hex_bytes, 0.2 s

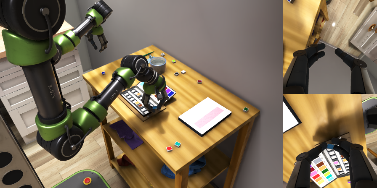R 13 724 767, 0 100 -1, -95 0 -32, 12, tips 0 -15 145, 12 13 145, -12 16 147. L -277 704 1237, -1 100 0, -85 -1 53, 25, tips 0 22 145, 12 -20 146, -12 -20 146. Base. Camera 771, -4 65 76, 100 6 0

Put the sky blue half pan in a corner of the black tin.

5D88D07DF8047FA631FFF800800800800800800800800800800800800800800800CDE800800800800800800800800800800800800
